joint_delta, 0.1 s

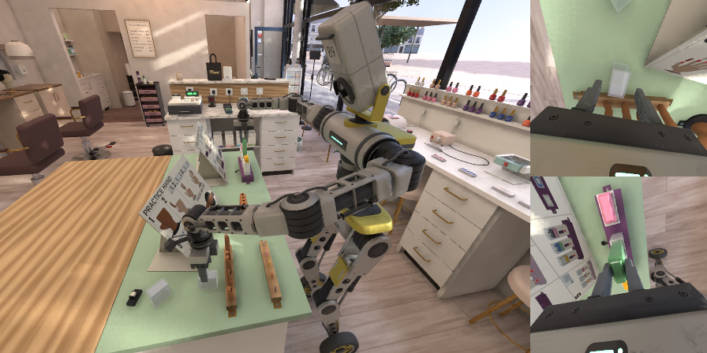R joints 121 87 -124 74 -87 87 -103, 358 -606 212, 0 0 -100, -100 1 0, 23. L joints 81 17 -104 50 95 -72 25, 576 154 84, 0 0 -100, -15 -99 0, 58. Torso joints 456. Base. Camera 496 637 696, -18 -84 -51, -98 20 2

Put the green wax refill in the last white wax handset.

R471496488497512462499477 B500500500
